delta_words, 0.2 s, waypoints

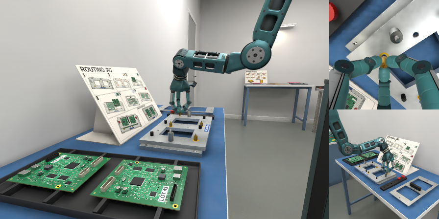R 69 173 797, 0 100 0, 6 0 -100, 7, tips 0 -13 151, 11 6 151, -9 5 152. Base. Camera 232, 0 21 98, 100 2 0

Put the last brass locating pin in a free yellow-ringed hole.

R down 1 near 1 tipaway 0 close 7t500505498i492496496m508495496 B501500500
